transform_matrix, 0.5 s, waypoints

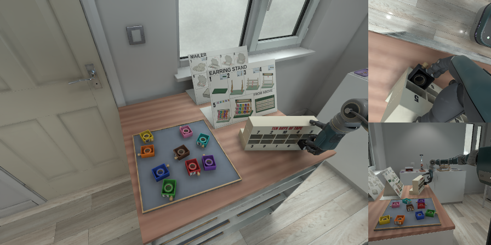R 344 -688 943, 73 -29 -61, -56 23 -79, 91, tips 15 -10 123, 24 96 126, 6 96 125, -10 40 66, -21 39 60. Base. Head -23 42. Camera 128 -38 1430, 68 -28 -67, -39 -92 0
matrix: -0.375 -0.565 0.735 0.344 -0.927 0.232 -0.295 -0.688 -0.004 -0.792 -0.611 0.943; gripper: 0.091; thumb: 0.015 -0.010 0.123; index: 0.024 0.096 0.126; middle: 0.006 0.096 0.125; ring: -0.010 0.040 0.066; little: -0.021 0.039 0.060
base: 0.000 0.000 0.000
head: -0.395 0.738

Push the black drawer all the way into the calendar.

matrix: -0.374 -0.394 0.839 0.349 -0.927 0.160 -0.338 -0.692 -0.001 -0.905 -0.425 0.931; gripper: 0.079; thumb: 0.015 0.002 0.126; index: 0.024 0.097 0.126; middle: 0.006 0.092 0.125; ring: -0.010 0.041 0.063; little: -0.021 0.039 0.057
base: 0.000 0.000 -0.001
